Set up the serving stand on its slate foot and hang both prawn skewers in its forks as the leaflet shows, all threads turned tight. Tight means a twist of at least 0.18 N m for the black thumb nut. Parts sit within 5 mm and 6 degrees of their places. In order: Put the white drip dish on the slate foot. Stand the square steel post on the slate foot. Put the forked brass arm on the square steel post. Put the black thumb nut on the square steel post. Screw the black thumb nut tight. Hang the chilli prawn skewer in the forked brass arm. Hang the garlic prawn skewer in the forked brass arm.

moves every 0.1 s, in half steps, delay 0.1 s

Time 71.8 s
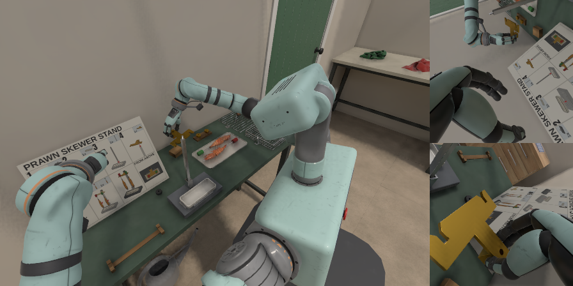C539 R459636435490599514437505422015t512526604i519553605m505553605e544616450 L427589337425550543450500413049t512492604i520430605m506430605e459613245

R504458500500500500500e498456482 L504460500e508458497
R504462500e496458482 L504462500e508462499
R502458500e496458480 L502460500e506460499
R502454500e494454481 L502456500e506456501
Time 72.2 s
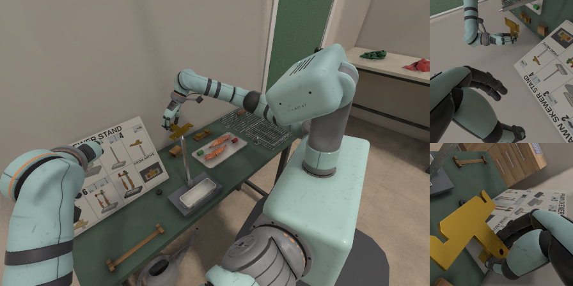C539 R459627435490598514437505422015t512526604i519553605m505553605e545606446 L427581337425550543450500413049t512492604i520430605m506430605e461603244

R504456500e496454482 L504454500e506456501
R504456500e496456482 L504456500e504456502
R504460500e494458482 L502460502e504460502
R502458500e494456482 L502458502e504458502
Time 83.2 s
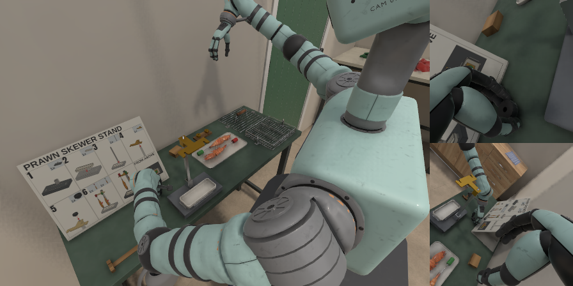C539 R511566467502600498428500430050t512508605i520571605m505570605e579556454 L445679390500600500517500402023t513480605i520445606m506443605e476618302

Lm500505500
Lt500494499i499505499m500501500
Lt501487498i499507499m500502499
Lt501486497m499502498
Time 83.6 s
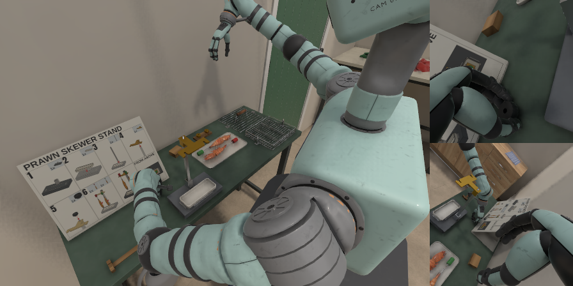C539 R511566467502600498428500430050t512508605i520571605m505570605e579556454 L445679390500600500517500402021t513481604i520447605m506446606e476618302

L500494496t501488497i499507498m499503498
L500478496m500504498
L502458498i498508497
L502452498
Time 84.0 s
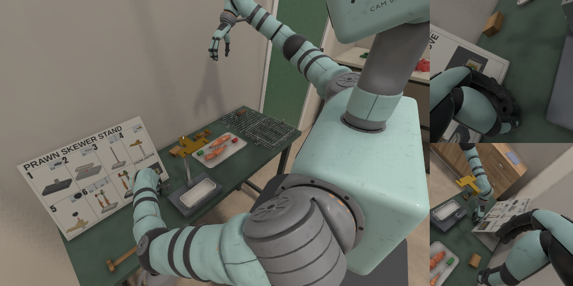C539 R511566467502600498428500430050t512508605i520571605m505570605e579556454 L444677390500600500517500402019t512478604i521447606m505445605e475617301

L502456498t502488497m500505498
L502474498
Lt502487497i499508498
hold
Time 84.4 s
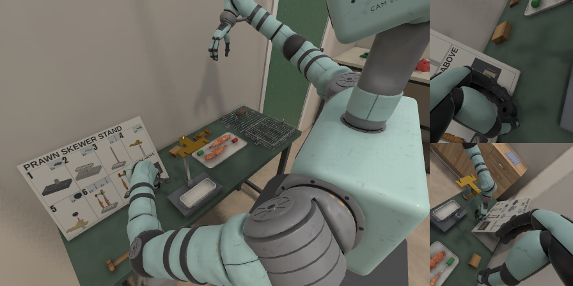C539 R511566467502600498428500430050t512508605i520571605m505570605e579556454 L445669390500600500518500402019t512478604i520447606m506446605e473615299

L502496498
hold
R499500494t500503500i500497500m500497500 L501494494t502485496i498509497m499505498
R494516481492506501500t500508500i500495500m500495500 L500476484502494500500m499506498
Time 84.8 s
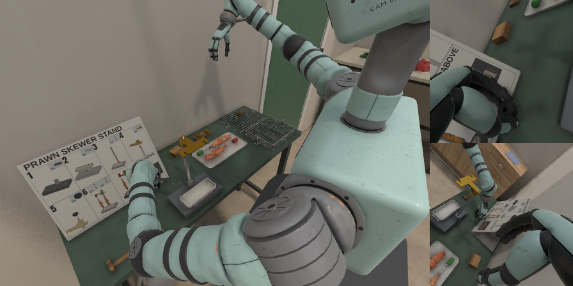C539 R511566467502600498428500430050t512508605i520571605m505570605e579556454 L445669390500600500517500402019t512478604i521448606m506446605e473615299

R486534465484516500500t500510500m500495500 L499452474504486498500t502484496i498510497
R479554450476524500500t500504500i500495500m500495500 L498428462506478497500
R471570437470530501500t500504500i500495500m500495500 L497410450506472497500t503482495m500506498
R469580431466536501500t500499500i500498500m500498500 L496398444506468495500i498511496
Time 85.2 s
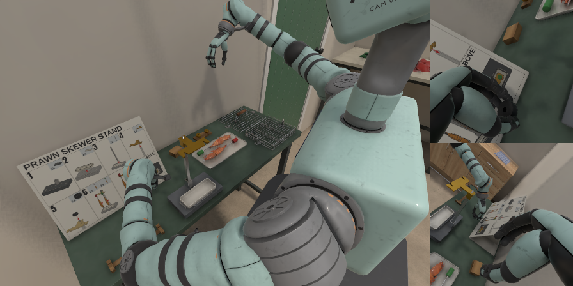C539 R507574460501599487421493439037t512516605i520566605m505565605e583564455 L444660385501600503527502404019t512478604i521448606m505446605e470614291

R469584429464538502500t500505499i500498499m500498499 L498392444507466493500t502483495
R471580431462536502500t500502500i500498500m500498500 L507392451506466495500
R473574432462536502500t500505499i499497500m500497499 L520396462504464496500
R475566436462536502500t501510498i499494500m500495499 L536394476503462494500e482468498
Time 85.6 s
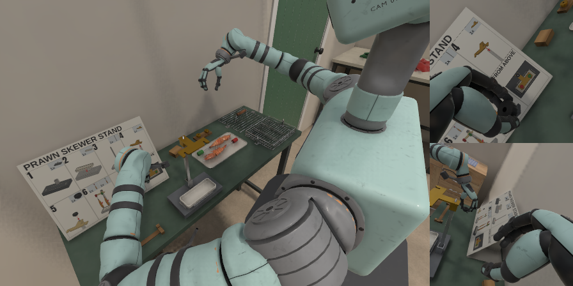C539 R500592444494592462408480466031t513518604i520562605m505562605e590580456 L444637373502600508551506414018t512478604i521448606m505446605e466608278

R480560440464538502500t500501500i500499500m500499500e527568485 L549392487501462494500
R482556444464538502500t500497501m500501501e526566481 L556400496500462496500
R484552443464536502500e526554481 L557410506500462496500
R486552443464536502500e524548481 L556432520500466496500
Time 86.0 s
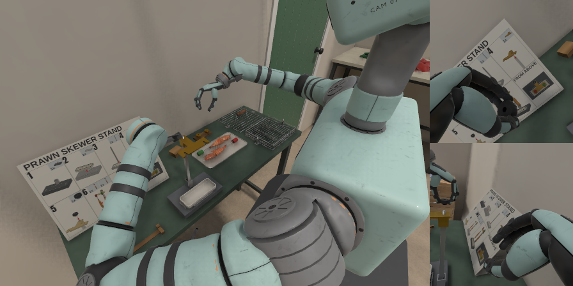C539 R494606431480579442403475500025t513522604i520559605m505559605e597594453 L454614370503599511574506433018t512478604i521448606m505446605e461599280

R486558445462538502500e522548480 L556454537498470496500
R489560449464538502500e520550478 L553474551496472498500
R493562452464536502500 L552486561496472498500
R497566452464536502500 L550492561496474498500
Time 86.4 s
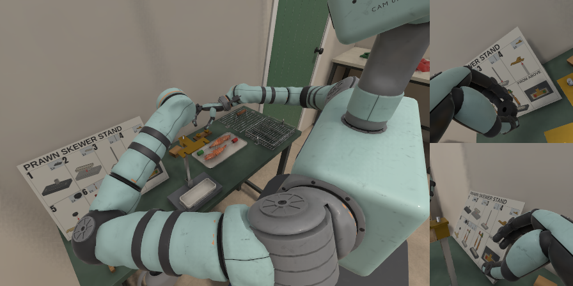C539 R490618419461560431408479533030t513518605i520560605m505560605e602604448 L466604378502599511588503453018t512478604i521448606m505446605e458586297

R499566452464536502500 L546494556498478500500
R497564454466534501500 L538494542498482500500
R493560454470532501500 L529494529500488498500
R488548459478526500500 L513496513500494498500
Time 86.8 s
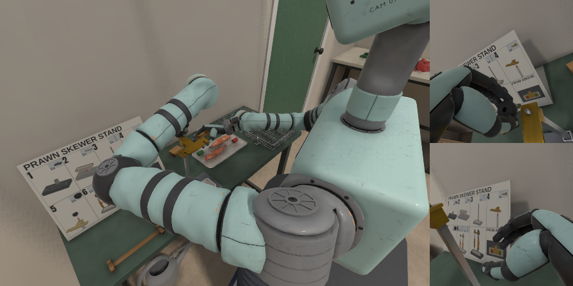C539 R489633409442540429421492561030t513518605i520560605m505560605e606626432 L476604391500600508595502470018t512478604i521448606m505446605e462575316

R480536462486518499500 L502496500500498500500
R474524464
R473516469 L500498498502500500500
R473512473500502500500
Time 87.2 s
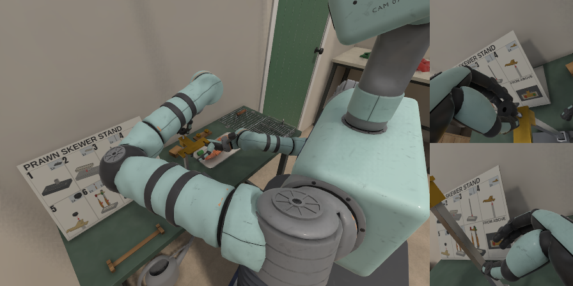C539 R485641402432531433430500571030t513518605i520560605m505560605e603640412 L477603393501600508596502472018t512478604i521448606m505446605e464573319

R475508474t500505500i500498500m500497500
R482506478t500507500i500495500m500495500
R488504483m500495500
Rt500506500i500495500m500495500
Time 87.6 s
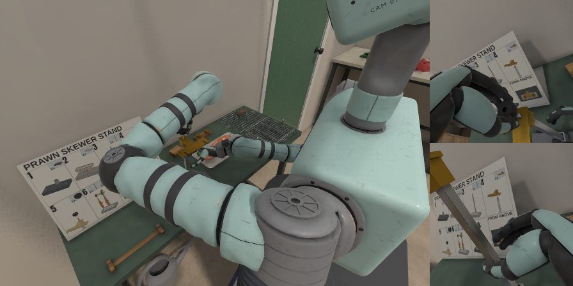C539 R479644396432531434430500572024t513521605i520559605m505558605e598643406 L477603393501600508596502472018t512478604i521448606m505446605e464573319

R500498496t500506500i500495500m500495500
Rt500506500i500495500m500495500
Rt500506500i500495500m500494500
Rt500506500i500495500m500494500
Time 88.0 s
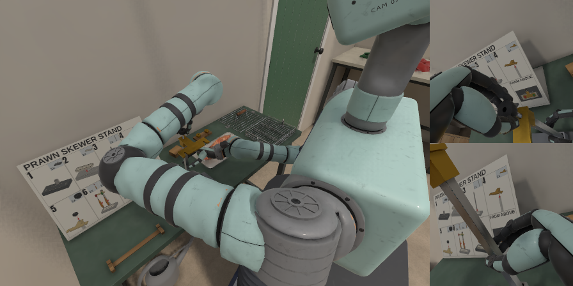C539 R478645395432531434431500572011t513528605i520553605m505552606e597643405 L477603393501600508596502472018t512478604i521448606m505446605e464573319

Rt500503499i500499500m500499499
Rt501509497i499497499m500496498
Rt501515494i499494497m499494496 Lt504483495m500507497
Rt502518493i498492497m499491496
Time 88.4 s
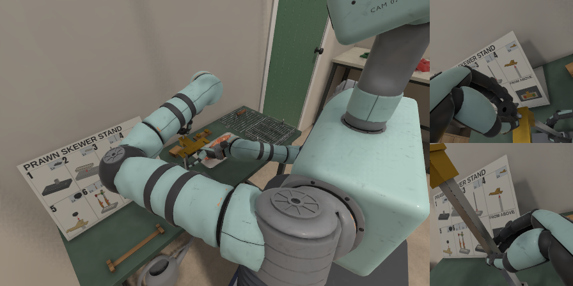C539 R478645395432531434431500572008t513530605i520551606m506551606e597643405 L477603393501600508596502472018t512478604i521448606m505446605e464573319

hold
Rt502517493i498492497m500491496
hold
hold
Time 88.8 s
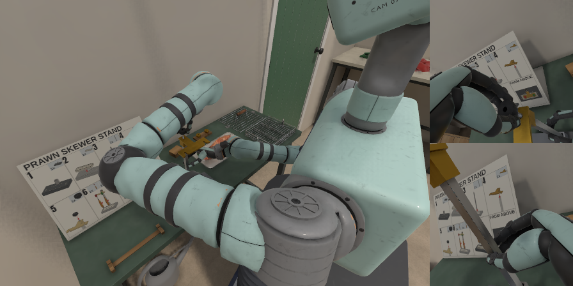C539 R478645395432531434431500572007t513531605i519550605m506551605e597643405 L477603393501600508596502472018t514478605i521448606m505446605e464573319

hold
Lt501483495m500506498
R500496498 L504498500
hold
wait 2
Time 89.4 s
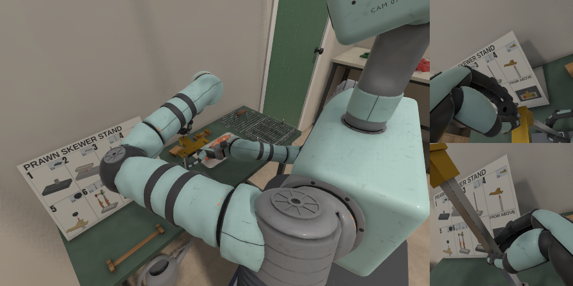C539 R478644395432531434431500572007t513531605i519550605m506550605e597643405 L478604393501600508596502472018t513478605i521448606m505446605e464573319

L500498498498500500500
L498500498496500500500
L498502498494500501500
L498504498494500501500
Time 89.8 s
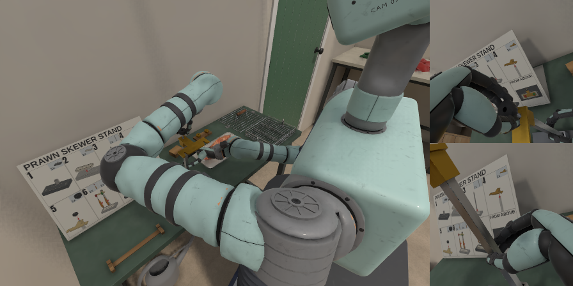C539 R478644395432531434431500572007t513531605i519550605m506550605e597643405 L477604393501600506596501472018t513478605i521448606m505446605e464573319

L500506498496500500500
L502508498
L502508498
L502506498
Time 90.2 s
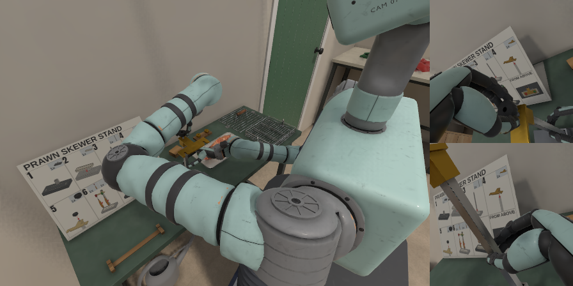C539 R478644395432531434431500572007t513531605i519550605m506550605e597643405 L477606393501600503596500472018t513478605i521448606m505446605e464573320

L502506498
L502496498
hold
hold
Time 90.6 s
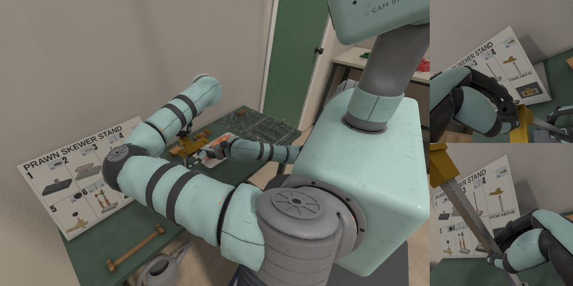C539 R478644395432531434431500572007t513531605i519550605m506550605e597643405 L477606393500600504596501472018t513478605i521448606m505446605e464574320

hold
hold
hold
L502494498
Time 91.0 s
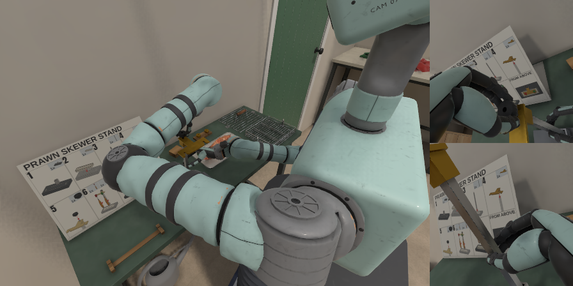C539 R478644395432531434431500572007t513531605i519550605m506550605e597643405 L477607393501600504596500472018t513478605i521448606m505446605e464574320

L502490498
L500488498
L500488498
L502492498
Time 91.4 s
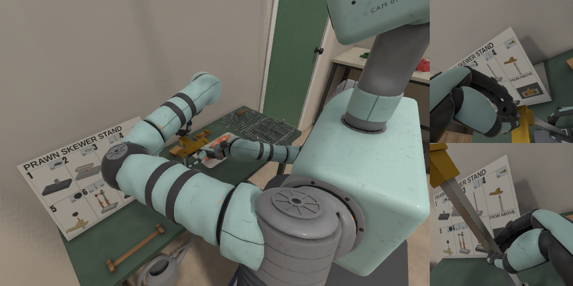C539 R478644395432531434431500572007t513531605i519550605m506550605e597643405 L477605393501600503596500472018t513478605i521448606m505446605e464573320

hold
hold
L502494498
hold
hold
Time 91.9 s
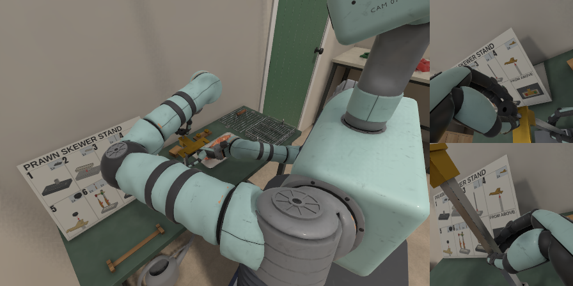C539 R478644395432531434431500572007t513531605i519550605m506550605e597643405 L477604394501600504596500472018t513478605i521448606m505446605e464572320

L500496498
hold
hold
hold
L504500498498498502500
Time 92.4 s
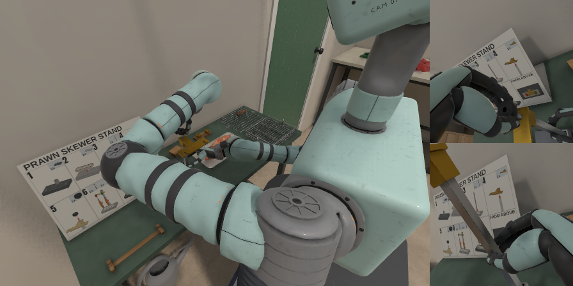C539 R478644395432531434431500572007t513531605i519550605m506550605e597643405 L476604394501600504596500472018t513478605i521448606m505446605e464572320

L504504498498496502500e503488506
L502506498e500488502
L502508498e498494496
L502506498
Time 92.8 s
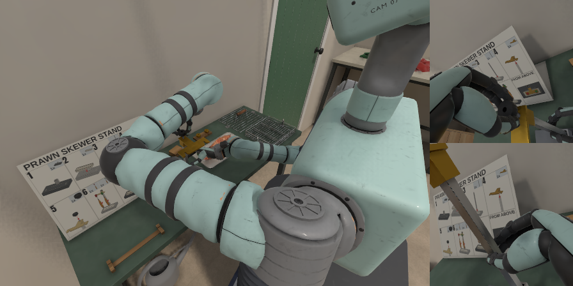C539 R478645395432531434431500572007t513531605i519550605m506550605e597643405 L477606394500600503597501474018t513478605i521448606m505446605e464570321

L500506498
L500508498
L502504498
hold
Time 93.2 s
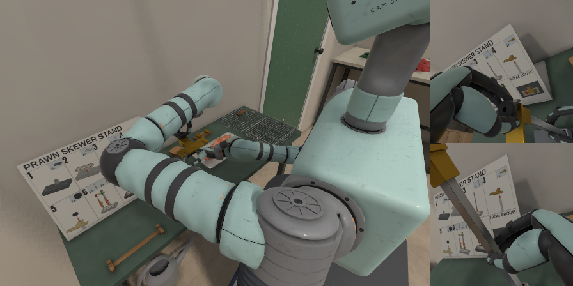C539 R478644395432531434431500572007t513531604i519550605m506550605e597643405 L476608394500600503597501474018t513478605i521448606m505446605e464570320

hold
L502502498
hold
L502496498
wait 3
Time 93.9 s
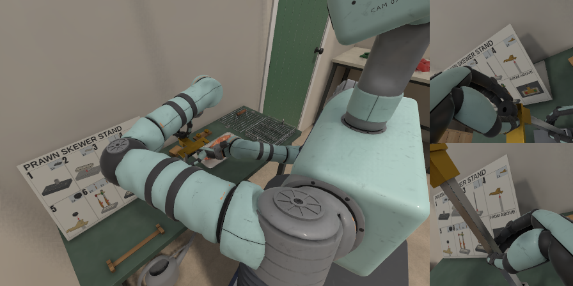C539 R478644395432531434431500572007t513531604i519550605m506550605e597643405 L477608394500600503597501474018t513478605i521448606m505446605e464570321

Rt502517494i500493498m499490496
hold
L500498498500510500500
L502498498500550500500t502486496i498509497m500505498
L502500496500588502500t501487497m500504499
L499498494500604502500t501488497i498508498m500503499
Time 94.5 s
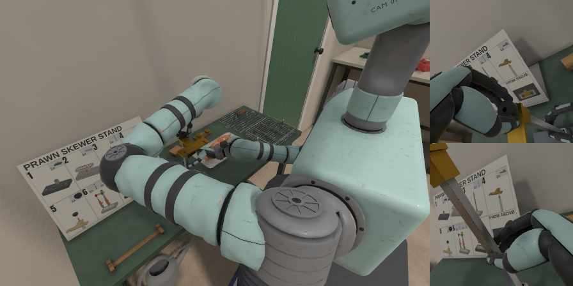C539 R478645395432531434431500572007t513531605i521550605m506550606e597643405 L477608394500600502591501458018t513478605i521448606m505446605e463575317

L497498494500606504500t500489497
L500500496502606504500
L502500498502608502500t500490498e503542468
L500498500500606502500i499507498m500502499
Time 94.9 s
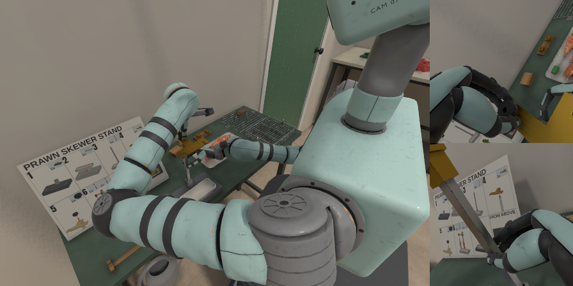C539 R478644394432531434431500572007t513531605i521550605m506550606e597643405 L477608393500600502533502405019t513479605i520448606m505446605e461589305

L500498500500606502500e509514511
L500500500500606502500
L502498500500606502500
L504498500500606502500e517476565
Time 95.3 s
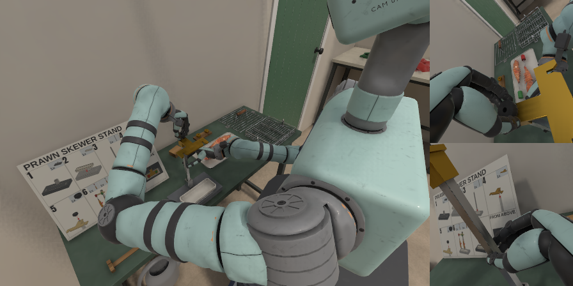C539 R478644394432531434431500572007t513531605i521550605m506550606e597643405 L476608393499600502453501412019t513479605i520448606m505446605e462592306

L502498500500608502500t499490498
L502498500500608502500
L504498500498596502500t500493499i499505499m500502500
L504496500496556502500t500498500i500502500m500501500
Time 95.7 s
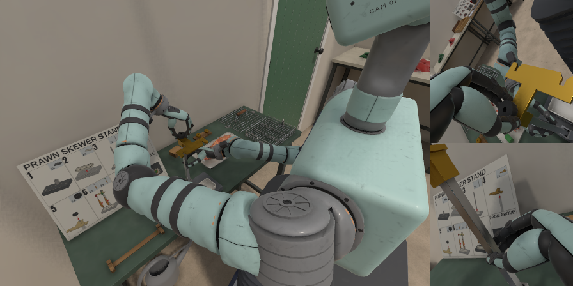C539 R478645395431531434431500572007t513531605i521550605m506550606e597643404 L476608393500600503403501474019t513478605i520447606m505446605e467584321

L504494498494508503500t501501500i500499500m500499500
L501496494496454500500t500502500
L499498494498412500500t500502499i500498499m500498499
L499496494500396500500t500503500i500498500m500498500e470548427
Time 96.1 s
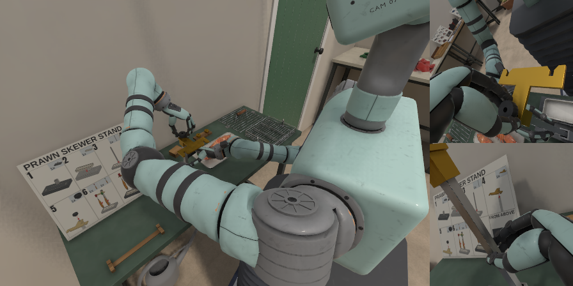C539 R478645395432531434431500572007t513531605i521550605m506550606e597643405 L477608394500600500402500482022t513480605i521446606m505444605e468581324

L500496496502394500500t500506500i500492500m500494500
L502496498502394500500t500503500i499491499m500494500e481530436
L504498500502394500500i499494499m500496500
L504496500502394500500e486498461
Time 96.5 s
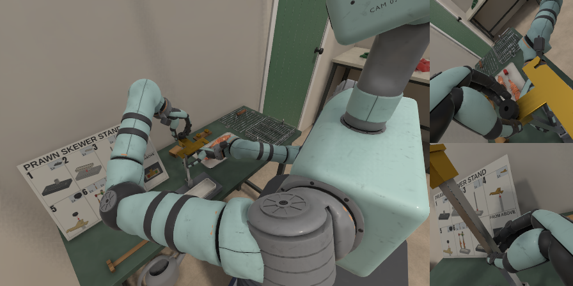C539 R478644394432531434431500572007t513531605i521550605m506550606e597643405 L476608393500600499445499417032t513484605i521440606m506439605e462590308

L502496498502394500500
L502496498502394500500i500501500
L502496500500396500500e499462526
L504496500500396500500
